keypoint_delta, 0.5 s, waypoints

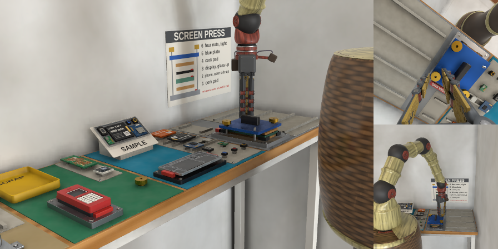R 183 298 1318, 0 100 -1, -9 0 -100, 35. Base. Camera 366, -1 25 97, 100 2 0

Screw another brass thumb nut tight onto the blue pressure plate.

R500500499447500474552500529
